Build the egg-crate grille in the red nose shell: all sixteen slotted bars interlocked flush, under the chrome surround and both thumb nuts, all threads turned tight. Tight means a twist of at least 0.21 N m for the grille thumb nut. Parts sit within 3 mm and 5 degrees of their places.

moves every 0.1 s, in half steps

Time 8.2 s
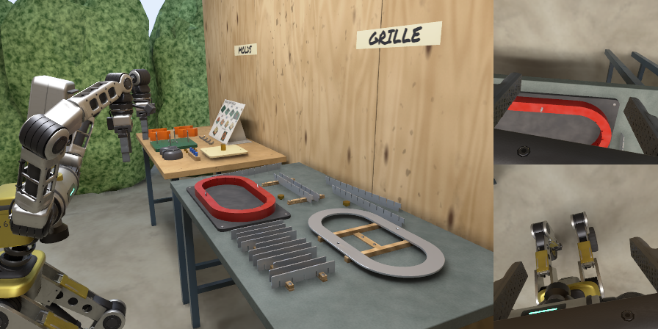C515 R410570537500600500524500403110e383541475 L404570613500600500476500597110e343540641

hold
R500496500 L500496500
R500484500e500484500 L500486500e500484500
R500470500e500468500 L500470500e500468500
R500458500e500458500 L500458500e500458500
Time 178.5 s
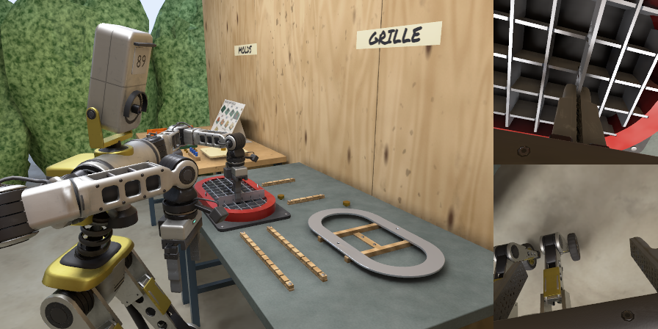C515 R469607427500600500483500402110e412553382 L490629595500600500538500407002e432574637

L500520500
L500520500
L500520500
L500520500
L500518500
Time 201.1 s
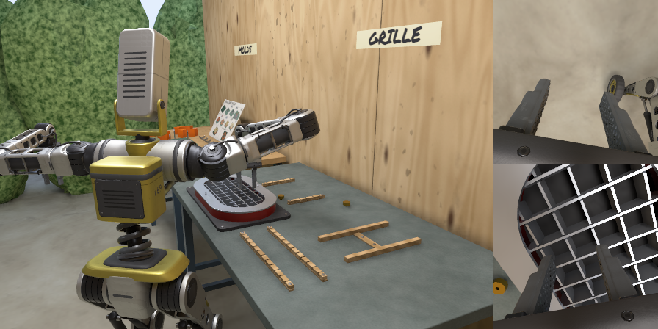C515 R502621602499600500403499478044e547553547 L302618626500600500598500479054e296575555

R606502502500486498500
R605504499500486500500
R605504499500486500500
R607504500500486498500
R606504502500486498500
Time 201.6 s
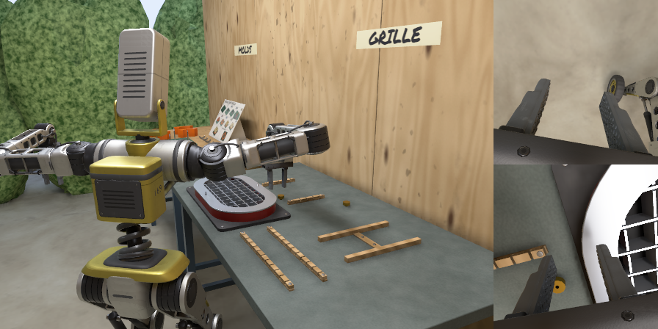C515 R531622602499600500406499465044e551561533 L302618626500600500598500479054e296575555

R607504500498486498500
R607504500500486498500
R604504501500486500500
R605504499500484500500
R606502502500484498500
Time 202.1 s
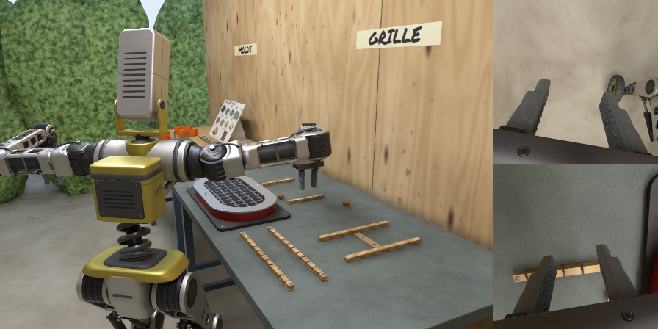C515 R560623602499600500412499453044e552564530 L302618626500600500598500479054e296575555

R606504502500486498500
R604506501500486498500
R602512501500486498500
R592526503500488498500
R575540503500490498500
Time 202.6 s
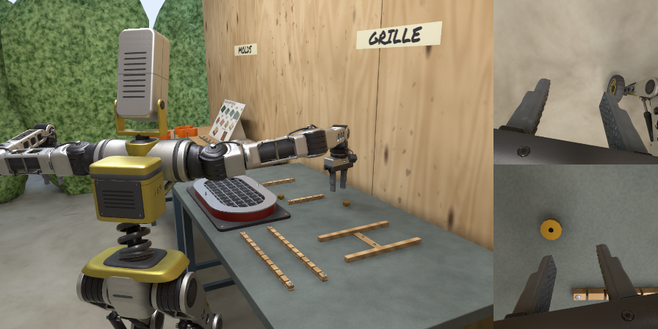C515 R588627601499600500418499442044e551565541 L302618626500600500598500479054e296575555

R544542504500492498500
R519534504
R505520503
hold
hold
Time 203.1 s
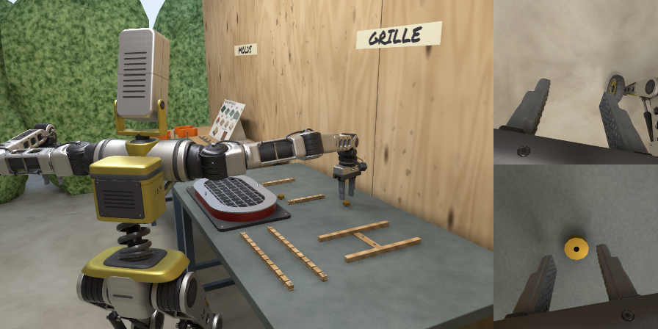C515 R595634602500600500420500439044e549569546 L302618626500600500598500479054e295575555

hold
R500516498
R501532496
R500536498
R498530500
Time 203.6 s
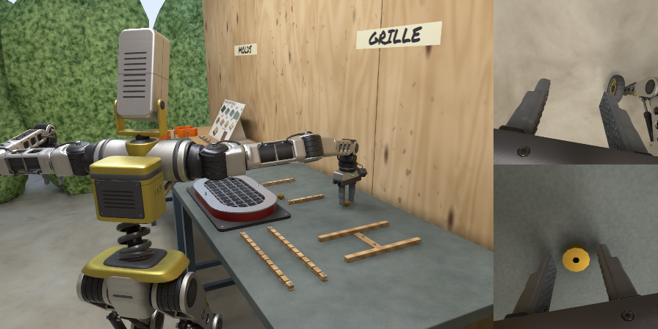C515 R595640601500600500420500440044e549571547 L302618626500600500598500479054e296575555

R498516502
R500504500
hold
R500500500500500500460
R500500500500500500460
R500500500500500500460
hold
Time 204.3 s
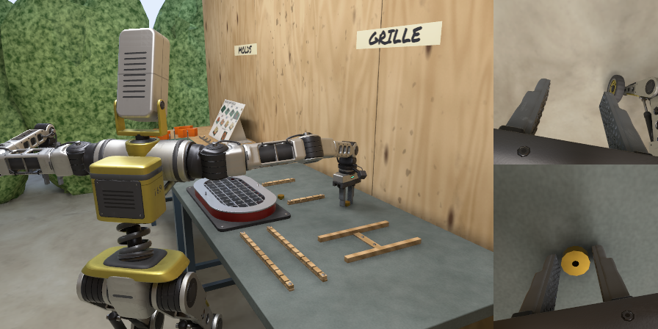C515 R594641601500600500420500439027e549572547 L302618626500600500598500479054e296575555

R500500500500500500464
hold
R500490500
R500472500
R490450500e503470486
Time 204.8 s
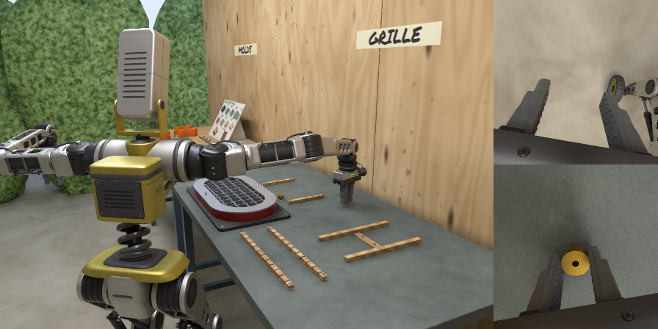C515 R594637601500600500420500439027e550571546 L302618626500600500598500479054e296575555

R471430502e505462468
R446428504
R421446506
R402468506
R394486506
